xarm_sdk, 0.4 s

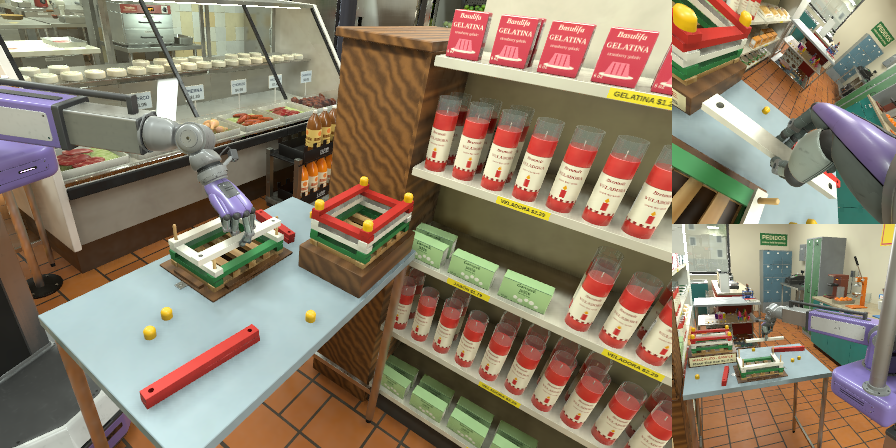R 757 161 159, 1 0 -100, 97 -24 1, 19, tips 15 31 122, 24 65 123, 6 65 122, -8 28 66, -17 30 58. Base. Camera 1211 -476 656, -29 81 -50, 92 39 9
arm.set_servo_cartesian([757.2, 161.2, 158.9, 179.5, 0.1, 75.9])
arm.set_gripper_position(175)
arm.move_thumb(15.0, 30.7, 121.5)
arm.move_index(23.7, 64.8, 122.9)
arm.move_middle(5.7, 65.1, 122.4)
arm.move_ring(-7.6, 28.1, 66.1)
arm.move_little(-17.0, 30.1, 57.9)
base.move(0.0, 0.0, 0.0)

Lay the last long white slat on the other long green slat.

arm.set_servo_cartesian([727.3, 232.3, 170.4, 179.3, -0.3, 76.4])
arm.set_gripper_position(43)
arm.move_thumb(16.0, 45.7, 116.5)
arm.move_index(22.6, 56.3, 121.2)
arm.move_middle(5.6, 58.9, 120.0)
arm.move_ring(-8.6, 28.2, 62.6)
arm.move_little(-16.0, 31.5, 56.6)
base.move(0.2, 0.1, 0.0)
